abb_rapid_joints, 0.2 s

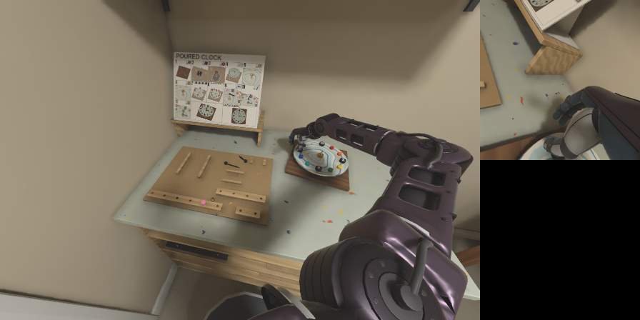R joints 100 90 -113 79 88 -36 6, 451 -569 81, 7 -3 -100, 96 -26 8, 26, tips 13 19 105, 19 58 105, 5 58 105, -8 34 54, -19 33 49. Torso joints 606. Base. Head -34 44. Camera 118 -50 532, 60 -40 -69, -56 -83 0
MoveAbsJ [99.6,89.8,-113.0,78.8,87.5,-35.7,6.5], vmax, fine, tool0;
g_MoveTo 26.2;
Set_thumb [12.7,19.1,104.7];
Set_index [19.5,58.1,105.2];
Set_middle [5.2,57.7,105.1];
Set_ring [-8.1,34.1,54.5];
Set_little [-18.5,33.3,48.7];
Set_torso [606.1];
Set_base [0.0,0.0,0.0];
Set_head [-33.9,43.6];

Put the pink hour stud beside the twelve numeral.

MoveAbsJ [98.7,92.3,-111.1,94.1,71.5,-38.8,25.1], vmax, fine, tool0;
g_MoveTo 24.7;
Set_thumb [12.6,20.6,104.7];
Set_index [19.4,58.4,105.1];
Set_middle [4.7,58.1,105.1];
Set_ring [-8.1,34.1,54.3];
Set_little [-17.5,33.3,49.9];
Set_base [0.0,-0.1,0.0];
